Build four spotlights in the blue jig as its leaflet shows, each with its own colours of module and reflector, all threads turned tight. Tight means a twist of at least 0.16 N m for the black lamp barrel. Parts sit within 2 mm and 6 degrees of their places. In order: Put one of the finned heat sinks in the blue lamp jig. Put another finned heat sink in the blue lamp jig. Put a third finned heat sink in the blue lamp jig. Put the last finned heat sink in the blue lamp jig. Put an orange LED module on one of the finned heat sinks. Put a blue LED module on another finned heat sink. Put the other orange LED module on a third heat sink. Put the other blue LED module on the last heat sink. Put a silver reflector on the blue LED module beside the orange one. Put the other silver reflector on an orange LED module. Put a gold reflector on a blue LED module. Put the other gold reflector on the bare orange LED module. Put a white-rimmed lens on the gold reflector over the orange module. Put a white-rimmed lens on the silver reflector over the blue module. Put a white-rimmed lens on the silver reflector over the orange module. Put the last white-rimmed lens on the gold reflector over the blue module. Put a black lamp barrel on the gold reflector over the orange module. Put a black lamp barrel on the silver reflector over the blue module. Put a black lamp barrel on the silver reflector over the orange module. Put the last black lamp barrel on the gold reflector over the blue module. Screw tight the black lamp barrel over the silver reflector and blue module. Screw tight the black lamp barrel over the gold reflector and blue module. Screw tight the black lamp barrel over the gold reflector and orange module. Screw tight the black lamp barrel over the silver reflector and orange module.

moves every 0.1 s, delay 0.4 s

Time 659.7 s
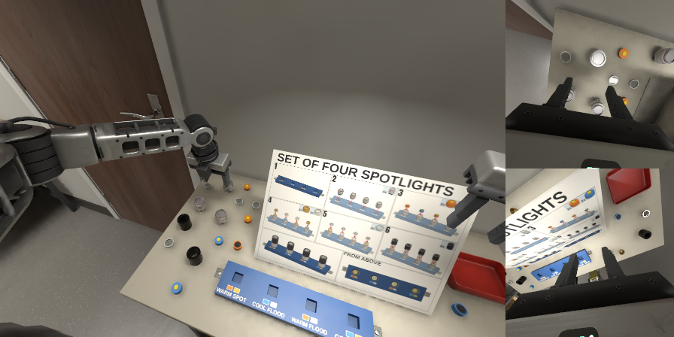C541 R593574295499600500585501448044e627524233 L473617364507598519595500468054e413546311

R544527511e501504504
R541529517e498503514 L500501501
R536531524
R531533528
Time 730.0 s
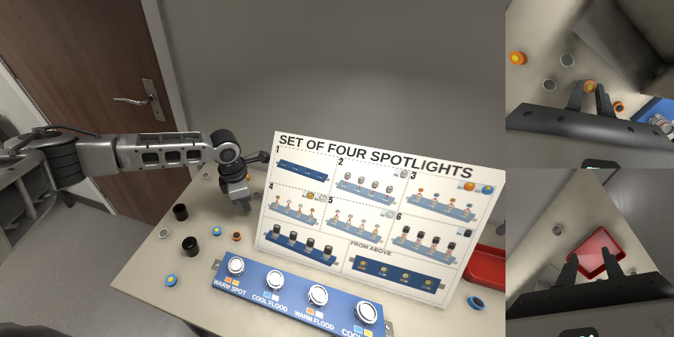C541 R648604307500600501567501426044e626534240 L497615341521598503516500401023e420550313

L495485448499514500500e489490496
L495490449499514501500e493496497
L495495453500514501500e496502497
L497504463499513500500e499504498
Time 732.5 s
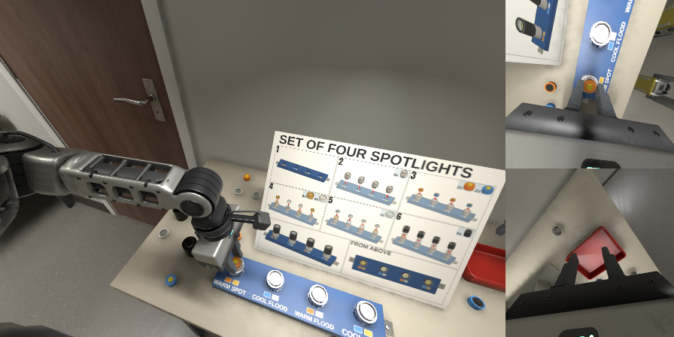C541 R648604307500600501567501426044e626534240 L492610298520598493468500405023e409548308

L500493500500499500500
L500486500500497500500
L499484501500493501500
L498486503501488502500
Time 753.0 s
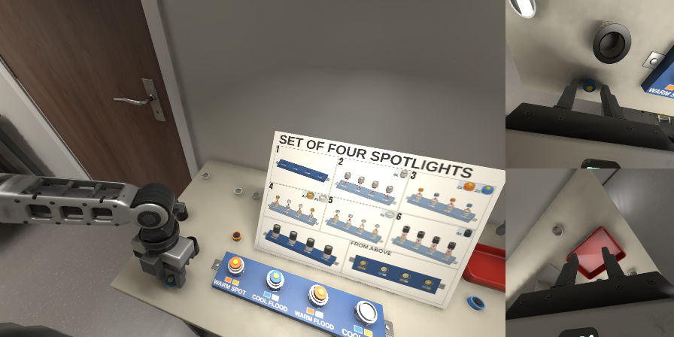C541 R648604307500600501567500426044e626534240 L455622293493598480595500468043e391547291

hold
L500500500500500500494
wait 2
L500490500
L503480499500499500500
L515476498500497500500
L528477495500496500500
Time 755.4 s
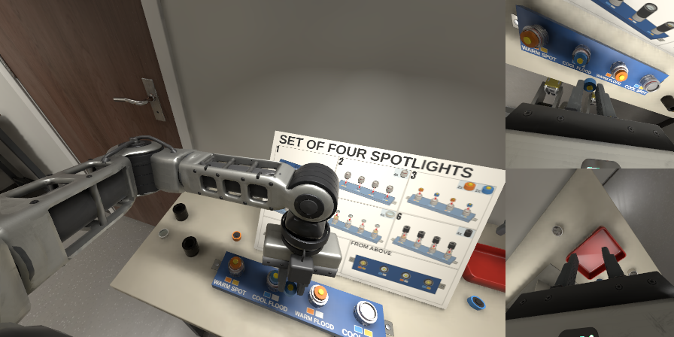C541 R648604307500600501567500426044e626534240 L521601282496598479599500483023e455556316

L538507494500496499500
L527512496500497499500
L514516499500498499500
L505516500
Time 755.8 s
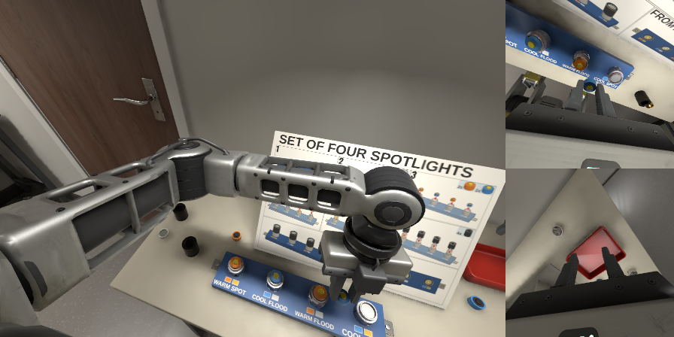C541 R648604307500600501567500426044e626534240 L543600279497598479599501488023e476554311

L501510500
L500504500
hold
hold
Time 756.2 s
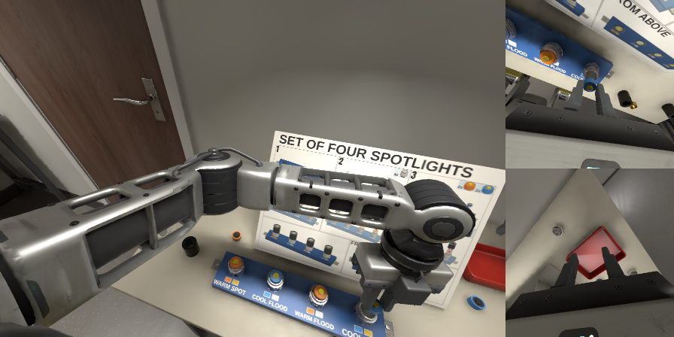C541 R648604307500600501567500426044e626534240 L555604277498598479600500492023e486555305

hold
L500503500
L500506500
L500507500
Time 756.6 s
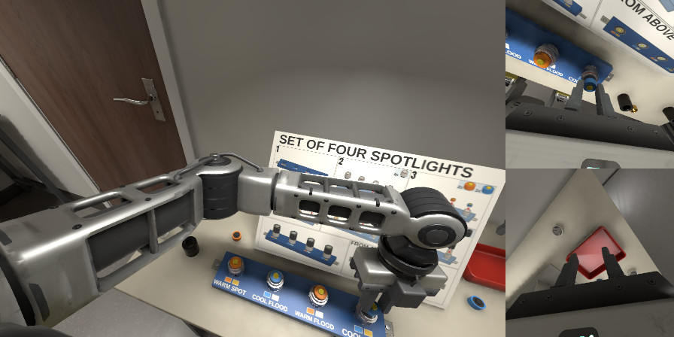C541 R648604307500600501567500426044e626534240 L556607277499598479600500493023e486556305

L500506500
L500505500
L500504500
hold
L500502500
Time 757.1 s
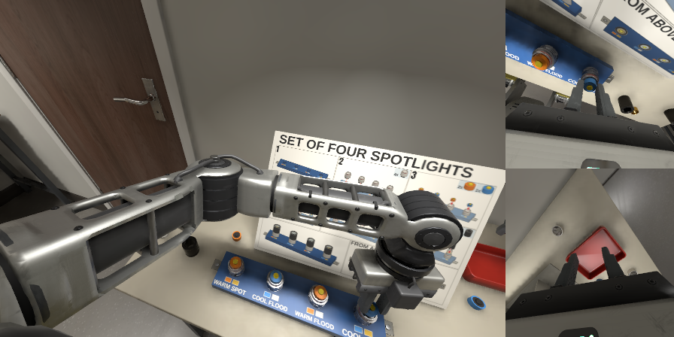C541 R648604307500600501567500426044e626534240 L556609277498598479600500493023e486557305

hold
hold
L500502500500499500515
hold
hold
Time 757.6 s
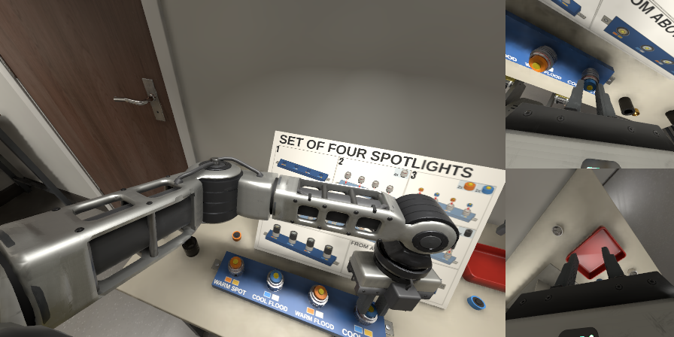C541 R648604307500600501567501426044e626534240 L556610277499598479600500493023e486558304

hold
R500503507501499499500 L500494500501501500500
R499509520503496497500 L499483501
R496514531505493495500 L492477506502502500500
R491517537506492493500 L480479515503504500500e483486516
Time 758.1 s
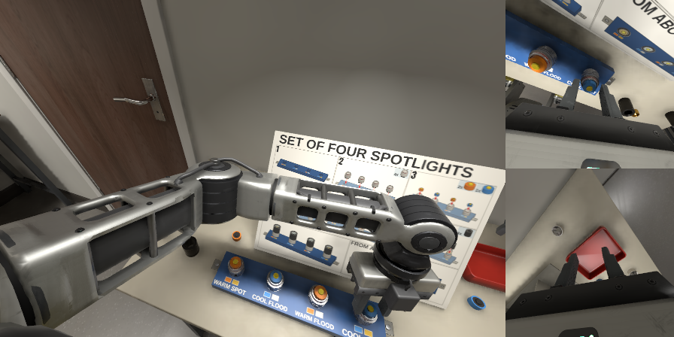C541 R648604307500600500567500426044e626534240 L556611276499598479600500493038e486558304

R489518535507493493500 L468484523504505500481
R489518527507496493500 L460489528504505500500
R495516518506499495500 L457494530503505500500
R501514511504501497500 L456496530503505500500
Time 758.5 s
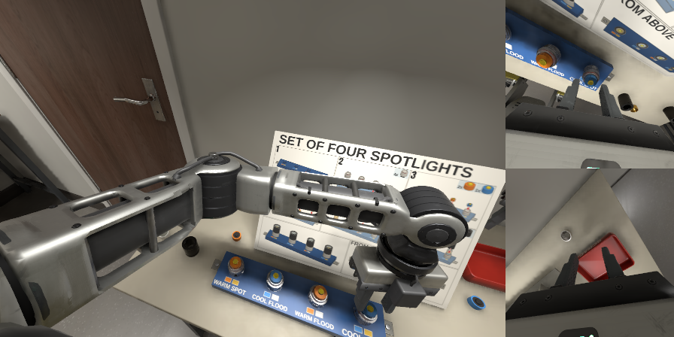C541 R647607315504600505571501429044e623536245 L554605277498598480600500492038e485555306

R505511506 L456498531503504500500
L456498531503504499500
R501501501 L456499531503504499500
R500500500 L456499530504504500500e453491503
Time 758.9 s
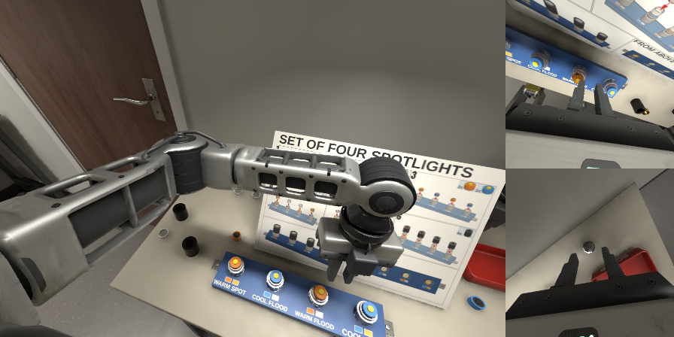C541 R643614327512598514575500434044e620540252 L539600289498599486599500484019e470552314

L456500530504504500500e453490500
L456500531503504500500e453491496
L456500530503504500500e455492493
L458500529503504499500
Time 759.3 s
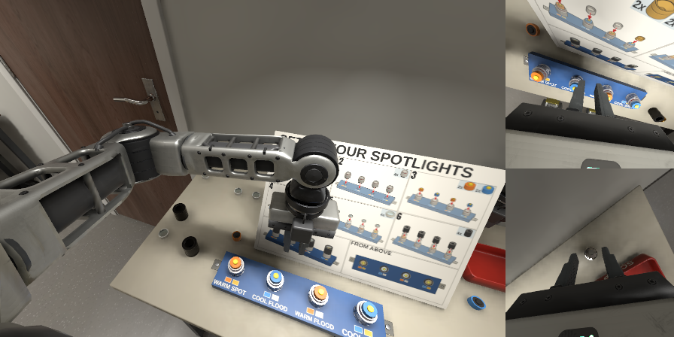C541 R644617328514598515575500433044e619542254 L520599302499600491598499478019e449550318

L462501526502504499500
L468500522502503500500
L477500516
L485500511501501500500
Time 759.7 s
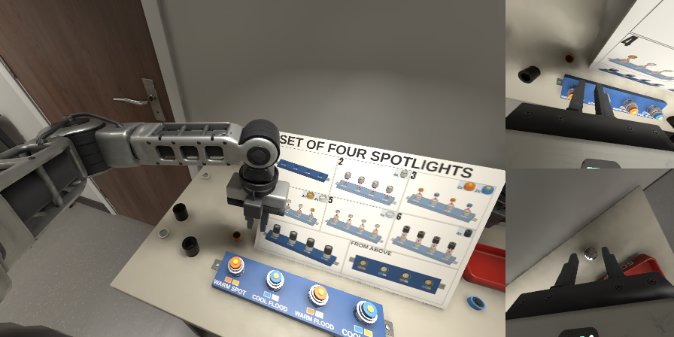C541 R644617328513598515575500433044e619542253 L501599315499600496596500472019e429546317

L492500506
hold
hold
hold
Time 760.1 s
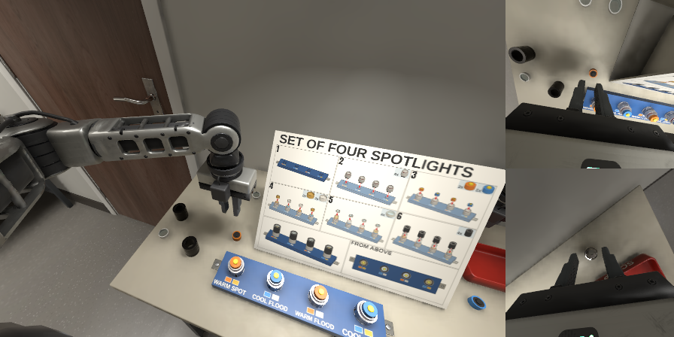C541 R644617328513598515575500433044e619541253 L487598324500600499595500468019e416544313

R500508499
R500516498
R500515499
R500509500
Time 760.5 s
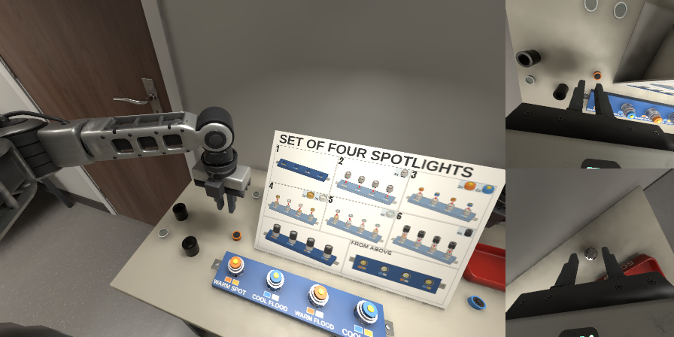C541 R644617328513598515575500433044e619541253 L485598326500600499595500468019e414544312

hold
R500501500
hold
R500500500500500500477
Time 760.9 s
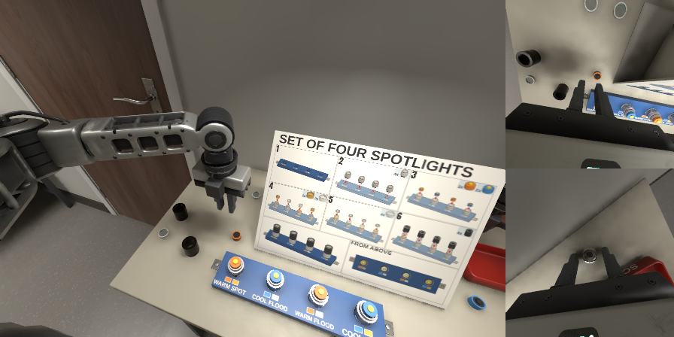C541 R644622328513598515575500433044e618544254 L485598326500600499595500468019e414544312

hold
hold
hold
R500500500500500500493
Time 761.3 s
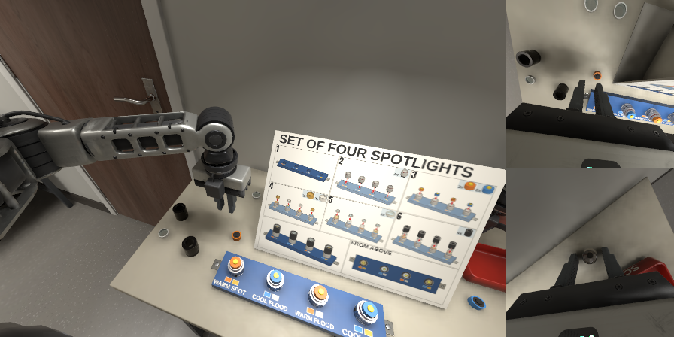C541 R644623328513598515575500433039e617544254 L485598326500600499595500468019e414544312

R500500500500500500504
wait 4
R500489499500499500500
R499479495500498500500
R496472483499497501500
R492472470498495501500
R488473460499495501500 L500500500
R483475454499495501500
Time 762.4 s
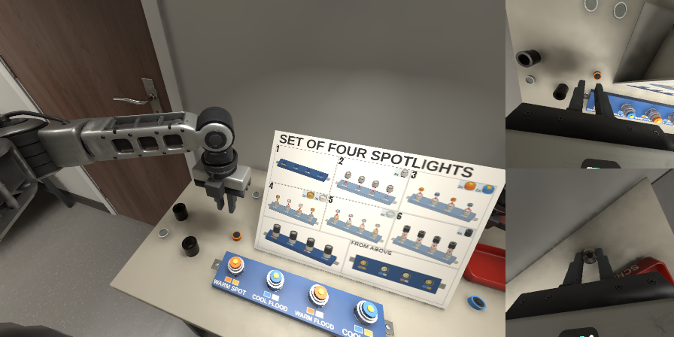C541 R644621328513598515575500434025e618543254 L485599326500600499595500468019e414544312

R478477453499495501500
R473479454498496501500
R468481457498496501500
R463483461499496501500
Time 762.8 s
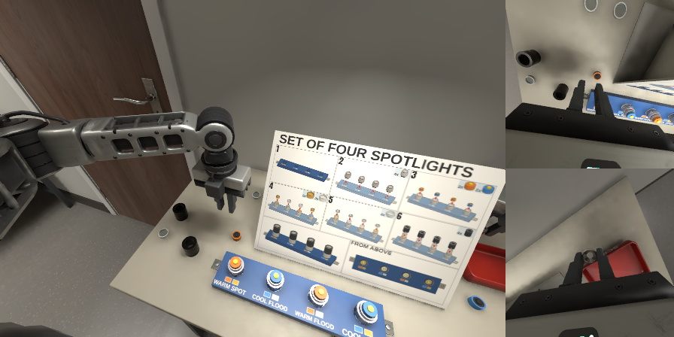C541 R641610317512598515579500438025e626536239 L485599326500600499595500468019e414544312

R458485466499496502500
R453487471499496501500
R449490478499496501500
R446493483499496501500
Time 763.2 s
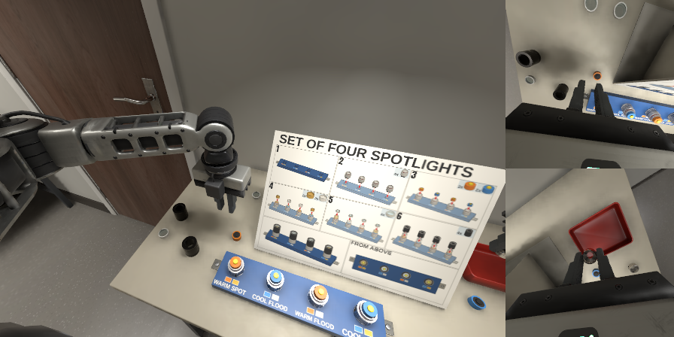C541 R630600297510598515583500444025e629532219 L485599326500600499595500468019e414544312

R445495489499497501500e502498515
R443496493499497501500e501498527
R443498497499497500500e501500537
R443500499500497500500e497503546
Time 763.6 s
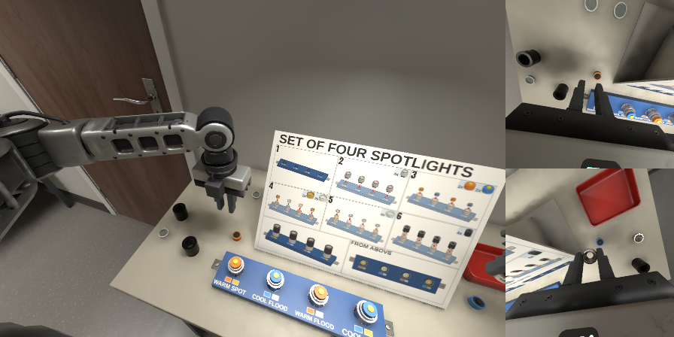C541 R611594285509599515586500449025e629531209 L485599326500600499595500468019e414544312

R443500502500497500500e494501554
R443501504500497501500
R444502506500497501500
R444503506500497500500
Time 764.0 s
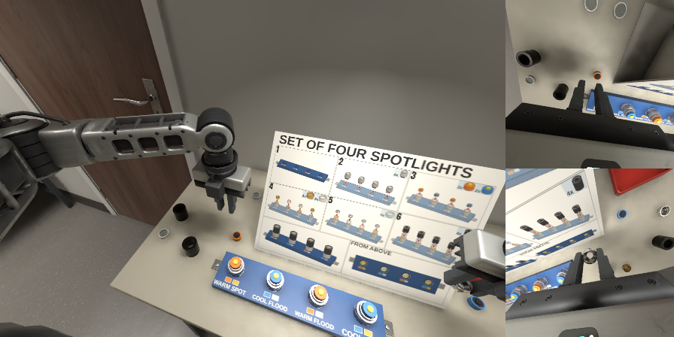C541 R587593282508599514588500453025e629531220 L485599326500600499595500468019e414544312

R444504507501497500500
R444505508501497500500
R444506509501497500500
R444506510501497500500
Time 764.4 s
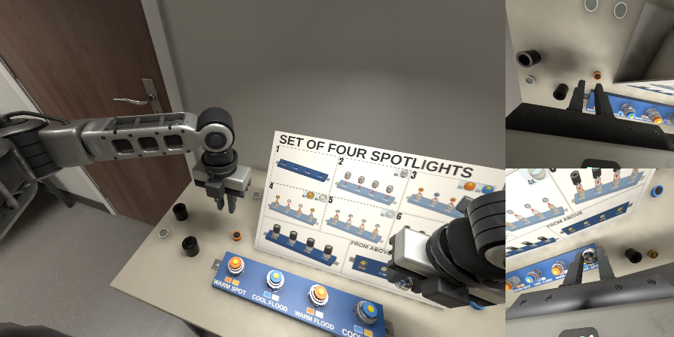C541 R563593283507599514590500457025e624532245 L485599326500600499595500468019e414544312

R445508510502497500500
R449509509502497500500
R458512507502496500500
R468514506501496500500
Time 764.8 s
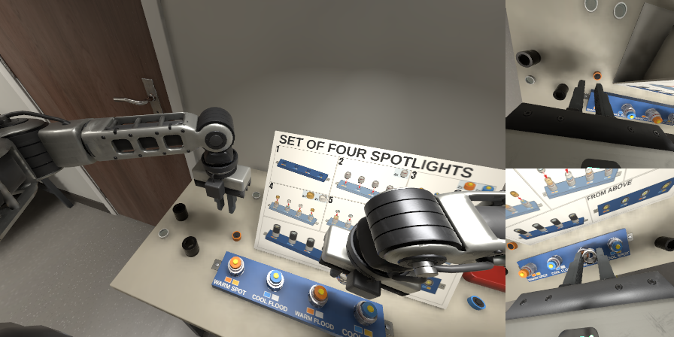C541 R539595286507598516592499460025e607536270 L485599326500600499595500468019e414544312

R482516503501497501500
R493515501
R500510500
R500504500
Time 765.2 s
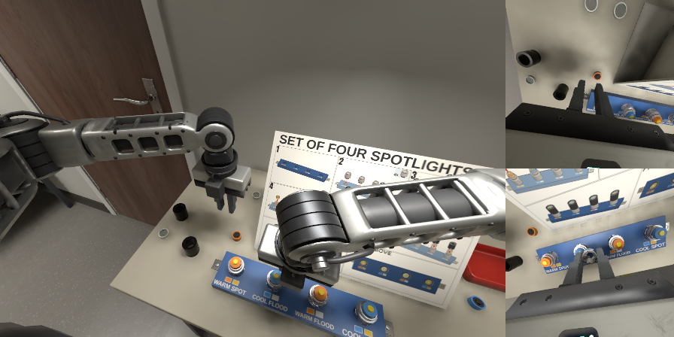C541 R518599290507598518593499465025e586540284 L485599326500600499595500468019e415544312

hold
hold
hold
R500503500
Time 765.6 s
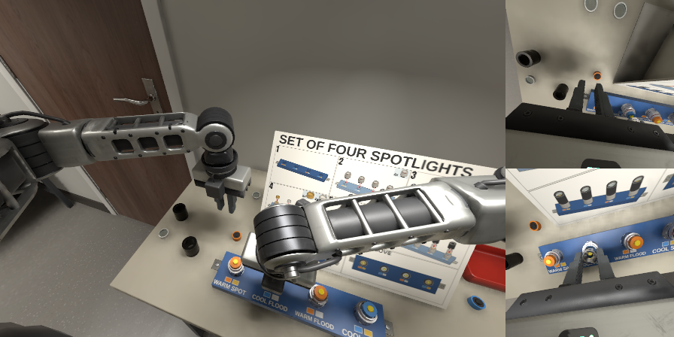C541 R513605291506598519594501467025e581544285 L485599326500600499595500468019e414544312

R500506500
R500506500
R500505500
R500504500
R500503500
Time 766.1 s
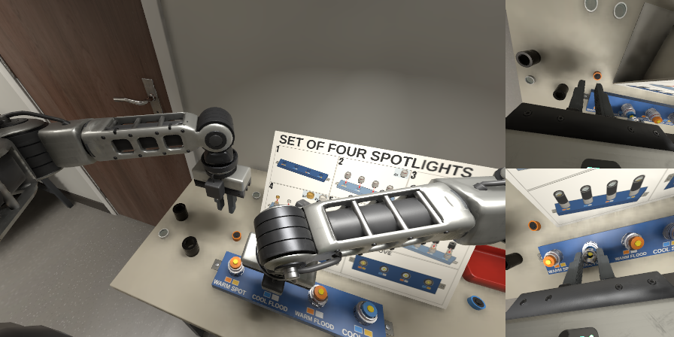C541 R513606291506598519594501467025e581544285 L485599326500600499595500468019e414544312

hold
hold
R500501500500500500515
hold
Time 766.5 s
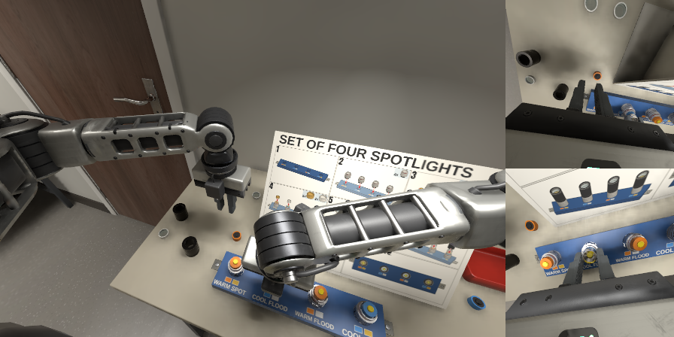C541 R513608291506598519594500467025e581545285 L485599326500600499595500468019e414544312

hold
hold
R500494500
R501485500
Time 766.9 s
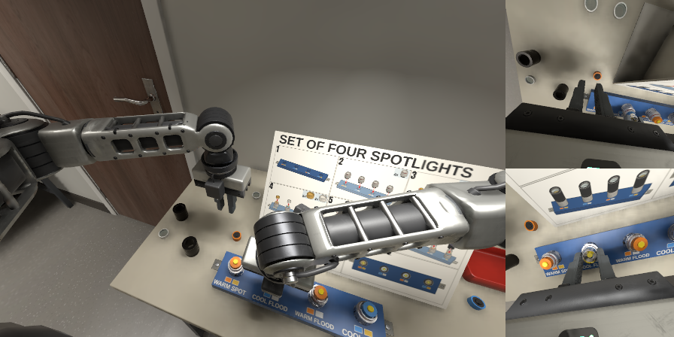C541 R513609291506598519594500467040e581545285 L485599326500600499595500468019e414544312

R509480498499501500500
R522482494498503500500
R536487491497504501504
R546491489497503501500
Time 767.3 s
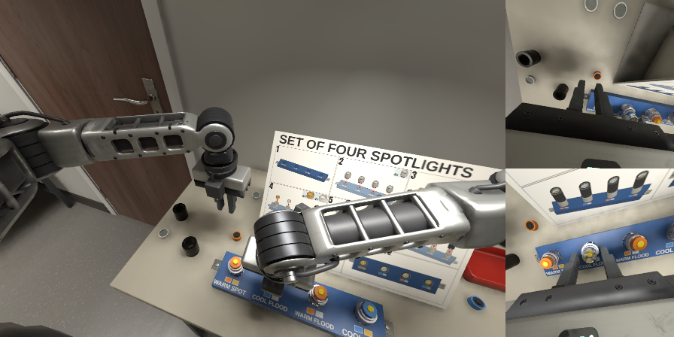C541 R513607291506598519594501467040e581545285 L485599326500600499595500468019e414544312

R551495488497503501500
R552498487498503501500
R552501487498503500500
R552502488498503500500
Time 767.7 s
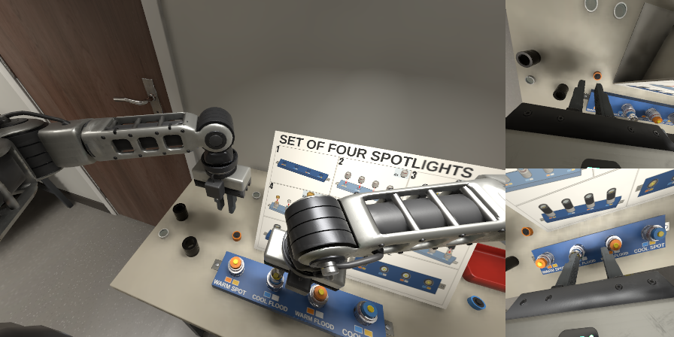C541 R524600288506599516593500463044e590541281 L485599326500600499595500468019e414544312

R552503488498503500500
R552503488498502500500
R552504488498502501500
R552504489498503501500
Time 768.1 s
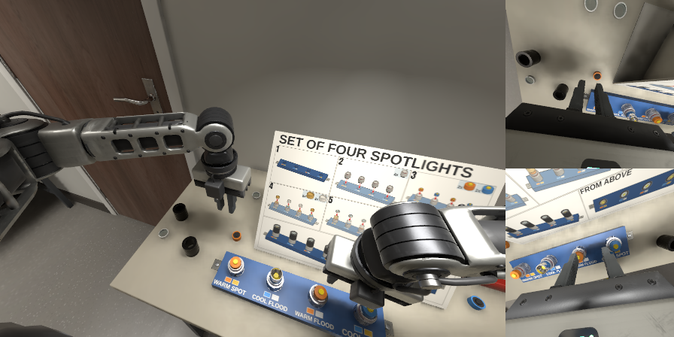C541 R546600283505599513591500459044e611538265 L485599326500600499595500468019e414544312

R553505488498503500500
R553506488498503500500
R552506488498502500500
R552506489498502500500
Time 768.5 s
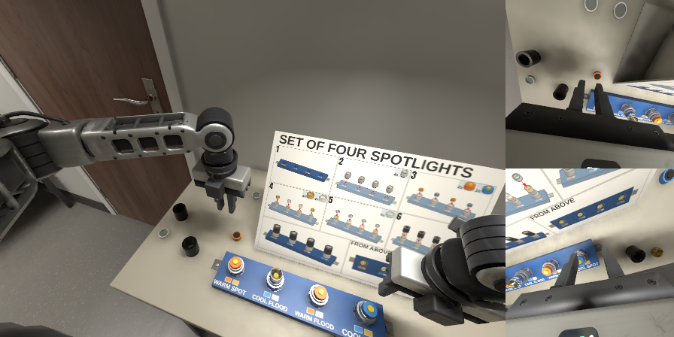C541 R568601278504599510590501456044e626535239 L485599326500600499595500468019e414544312

R552506489498502501500
R552507489498503501500
R552508489499503500500
R552509490499502500500
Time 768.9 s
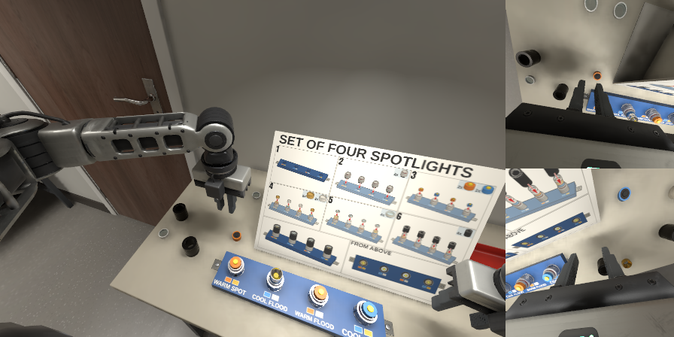C541 R591603273504600507588500453044e629532214 L485599326500600499595500468019e414544312

R551509490498502501500
R550511491498503501500
R546513493498503501500
R539515496498503501500
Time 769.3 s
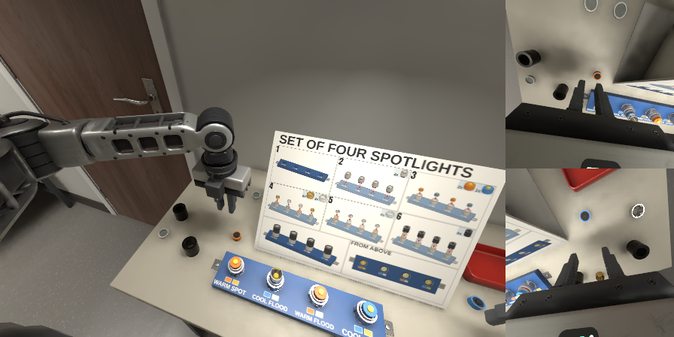C541 R613607268502600505586500449044e627530199 L485599326500600499595500468019e414544312

R528516499498503500500
R516515502
R507511503499501500500
R503505502
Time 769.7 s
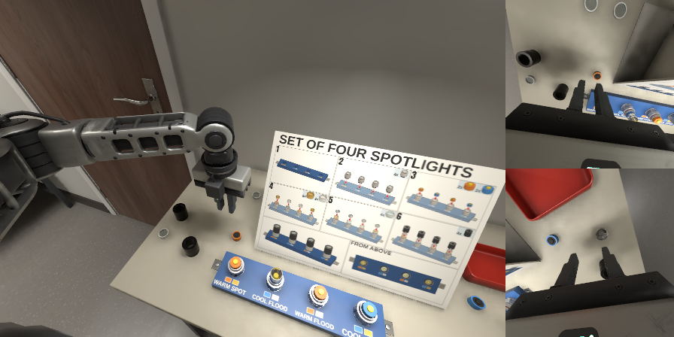C541 R633612265500600502584501446044e627530196 L485599326500600499595500468019e414544312

hold
R500500500
hold
hold
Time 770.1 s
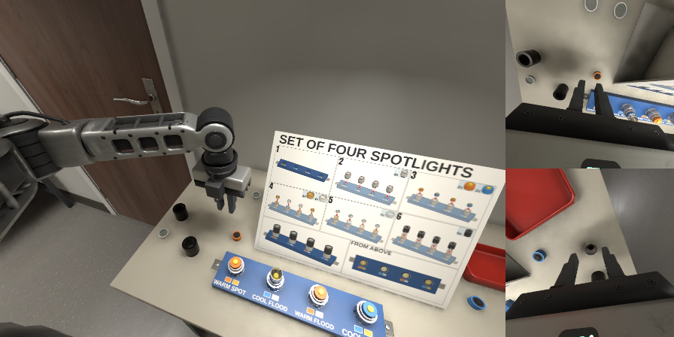C541 R640617265500600500583500444044e628531201 L485599326500600499595500468019e414544312

R502508500
R503516500
R502515500
R501509500
hold
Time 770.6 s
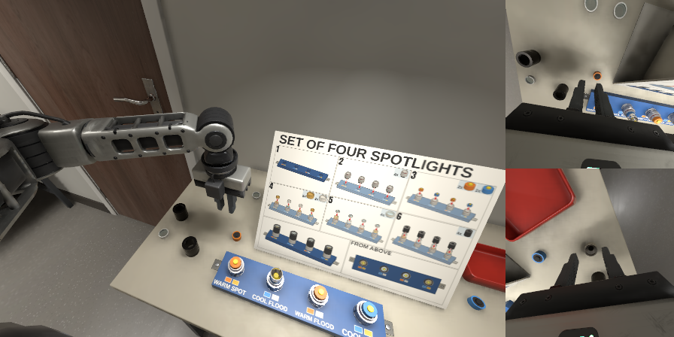C541 R640617265500600500583500444044e628531201 L485599326500600499595500468019e414544312

R500501500
R500500500500500500476
hold
hold
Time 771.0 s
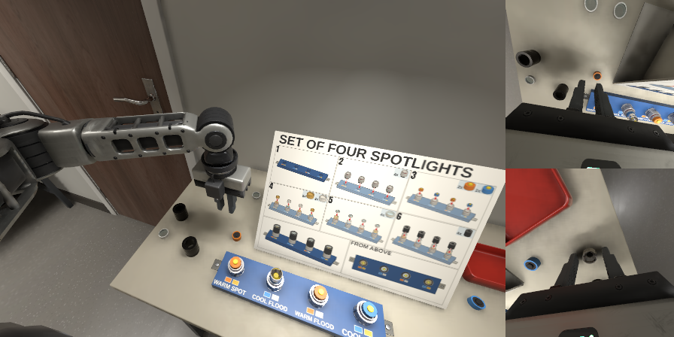C541 R641623265500600500583500444044e628532203 L485599326500600499595500468019e414544312

hold
hold
R500500500500500500493
R500500500500500500504
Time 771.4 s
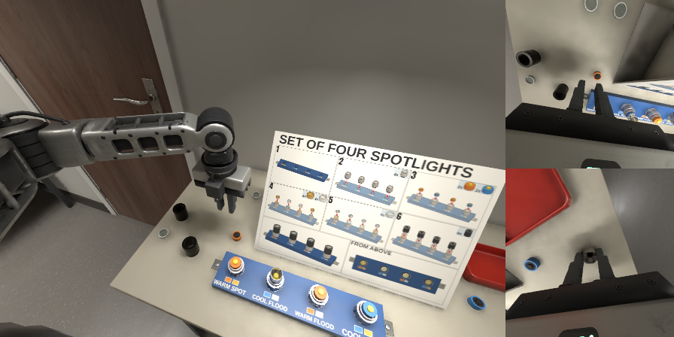C541 R641623265500600500583500444025e628532204 L485599326500600499595500468019e414544312

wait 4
R499489500
R496479501500499500500
R483475503500497500500
R469477506500496500500
R457480508500496500500
R450483509500496500500
R447487509500497500500
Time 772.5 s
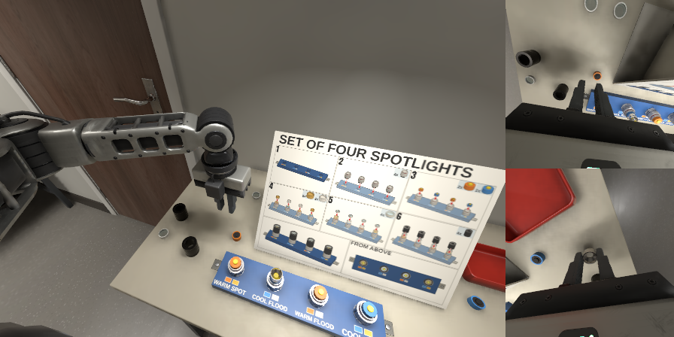C541 R639617266500600500583500445025e628532202 L485599326500600499595500468019e414544312

R446489509500497501500
R445490510500497501500
R446490510500497501500
R446491509500497500500
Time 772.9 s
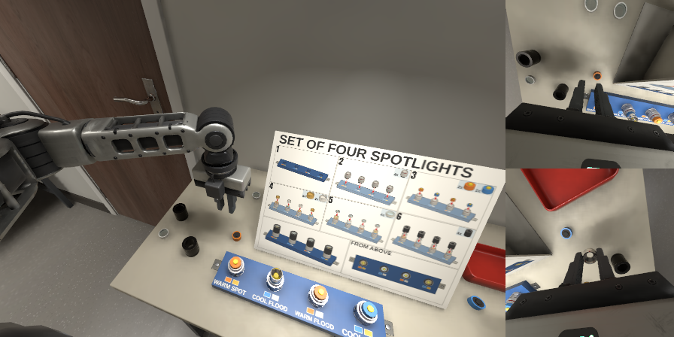C541 R621609269501600500587500450025e628531200 L485599326500600499595500468019e414544312

R446491509500497500500e501504540
R445492510500497501500
R446492510500497501500
R445494509499497501500
